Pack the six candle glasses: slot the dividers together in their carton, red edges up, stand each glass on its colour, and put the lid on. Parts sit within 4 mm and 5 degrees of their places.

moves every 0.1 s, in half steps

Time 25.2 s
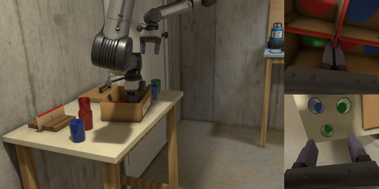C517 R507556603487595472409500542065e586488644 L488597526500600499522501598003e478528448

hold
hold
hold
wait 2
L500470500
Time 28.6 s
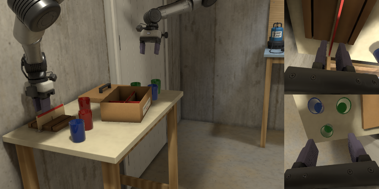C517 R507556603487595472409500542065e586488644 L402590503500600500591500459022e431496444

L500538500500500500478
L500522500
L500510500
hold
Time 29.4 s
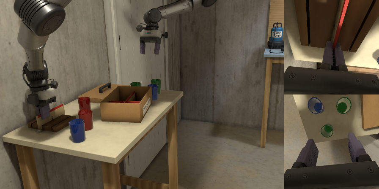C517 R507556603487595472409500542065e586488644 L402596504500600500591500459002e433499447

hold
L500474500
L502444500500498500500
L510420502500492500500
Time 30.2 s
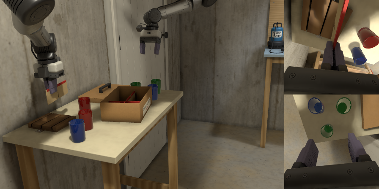C517 R507556603487595472409500542065e586488644 L414571509500600499598500481002e430491437

L594480543497448497500
L600494546499444498500
L600500546499444498500
L598500546498446500500
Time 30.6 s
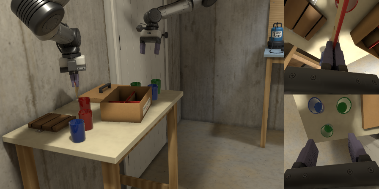C517 R507556603487595472409500542065e586488644 L435570519502600498598499522002e434498441

L598500546498444500500
L598500546499444498500
L598502546499444498500
L598500546498446500500
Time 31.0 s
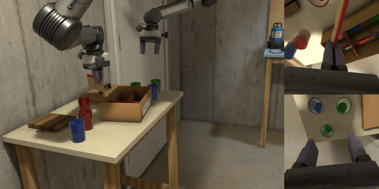C517 R507556603487595472409500542065e586488644 L456570529504600498580498560002e443510448

L598500546498446500500e553548544
L598502546498444500500
L596504545497444497500
L596510543497446497500
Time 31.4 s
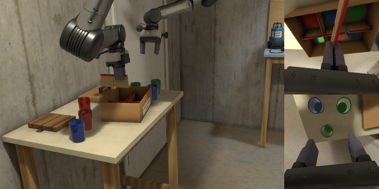C517 R507556603487595472409500542065e586488644 L477570538506600498550499587002e456520458

L592514542498448500500
L576516534500458500500
L554514524500468500500
L528508513
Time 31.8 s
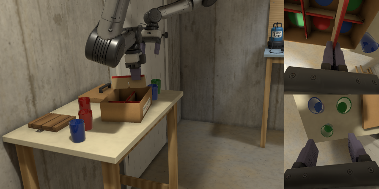C517 R507556603487595472409500542065e586488644 L492574545506600498523500597002e471528465

L509502504500496500500
hold
hold
L498512500
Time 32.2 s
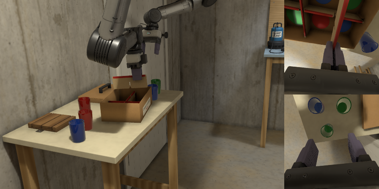C517 R507556603487595472409500542065e586488644 L492574545506600499523500597002e473528466

L498522500
L496520501
L494514500e493498502
L495516503500498500500e493498502
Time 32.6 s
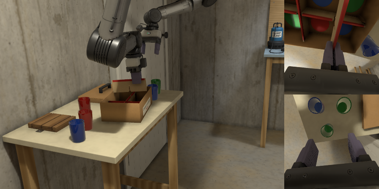C517 R507556603487595472409500542065e586488644 L491578545506600498523500597002e472528466

R500500500 L498522500
L502534499501500504500
L504544499501502511500
L504550499502500509500
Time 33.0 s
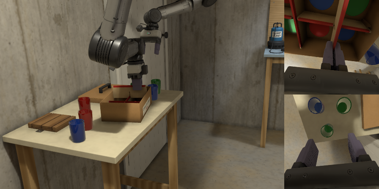C517 R507556603487595472409500542065e586488644 L492586545502600499522501597002e474529466

L504550499502500507500
L500544500
L500536500
L500528498
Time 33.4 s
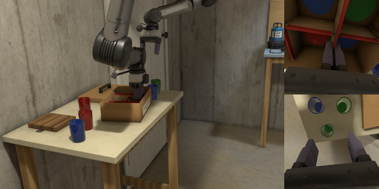C517 R507556603487595472409500542065e586488644 L492595545500600500522500597002e477530467

L500518498
L500508500
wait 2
L500502500500500500516
hold
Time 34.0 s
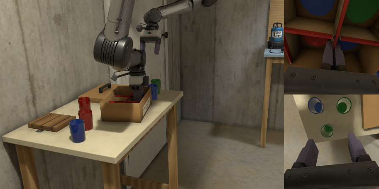C517 R507556603487595472409500542065e586488644 L492597545500600500523500597002e477530468

hold
hold
hold
hold
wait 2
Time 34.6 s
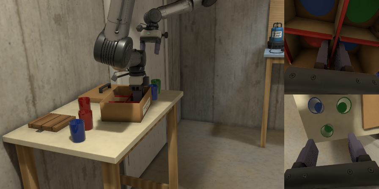C517 R507556603487595472409500542065e586488644 L492597545500600500523500597018e477530468

L500474500
L500448500e484496492
L498432500e480494491
L495430497e482494489
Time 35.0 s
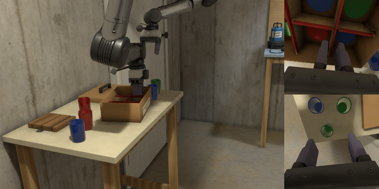C517 R507556603487595472409499542065e586488644 L492588545500600500523500597018e475529466

L480452480e479492476
L460480461500498500540e472490458
L440496443500498500540e464484441
L429500432500500500540e460478430
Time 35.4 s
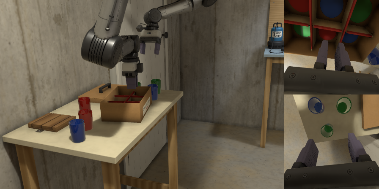C517 R507556603487595472409500542065e586488644 L484581538500600500522500598018e469527458

L426500427500500500540e461472426
L426500427500500500540e463468428
L426500427500500500540e464466431
L423502429500500500540e468464432
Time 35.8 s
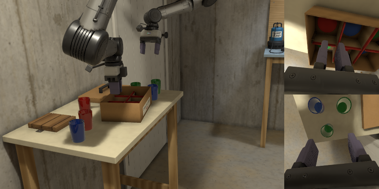C517 R507556603487595472409499542065e586488644 L468581522500600500522500598023e461520442

L426502427500500500540e471462435
L426504427500500500533e474460440
L427510430e477460445
L431514433
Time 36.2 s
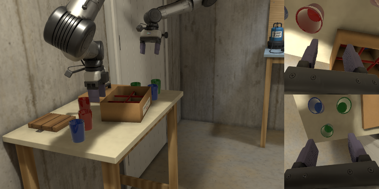C517 R507556603487595472409500542065e586488644 L452582506500600500522500598059e455511428

L444516444
L460514461
L478508482500498502500
hold
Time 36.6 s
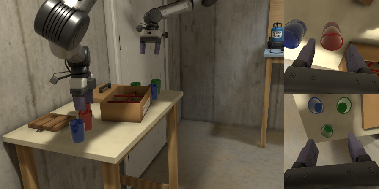C517 R507556603487595472409500542065e586488644 L443585497500600500521500598065e453507423

hold
hold
L502518499
L502534499500500498500
